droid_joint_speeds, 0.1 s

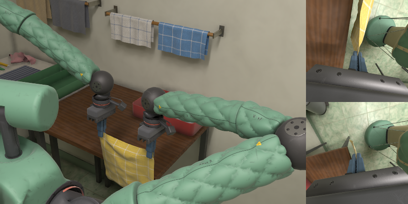R joints 133 49 -115 138 -60 78 -12, 471 -156 145, -9 0 -100, -100 -1 9, 2. L joints 148 30 -129 135 -48 59 165, 470 70 146, -8 0 -100, -100 -2 8, 2. Torso joints 456. Camera -357 -710 903, 73 48 -48, 56 -83 2

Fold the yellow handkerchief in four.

[-0.20, -0.07, -0.07, -0.20, -0.02, 0.03, -0.15, 0.97, -0.23, -0.05, -0.07, -0.21, 0.06, 0.08, -0.15, 0.97, 0.000]
